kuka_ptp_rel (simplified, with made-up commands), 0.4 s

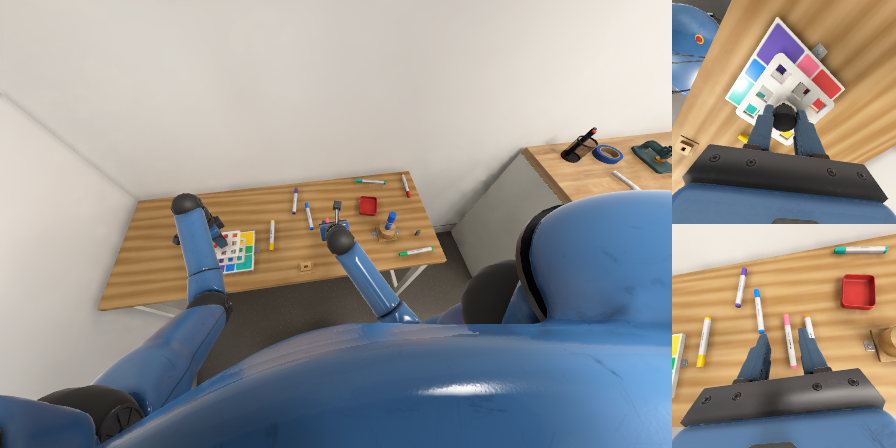R joints -22 -8 115 -19 -66 -153, 516 -116 158, 71 -5 -71, -7 -100 0, 40. L joints 9 25 77 0 -102 -77, 579 297 117, 0 0 -100, 92 38 0, 31. Torso joints 782. Base. Camera 95 -19 872, 50 -14 -86, -27 -96 0

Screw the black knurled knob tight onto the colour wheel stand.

L: PTP_REL {A1 0.00, A2 -0.02, A3 0.03, A4 0.01, A5 0.03, A6 -9.00}
L: GRIP(0.4)
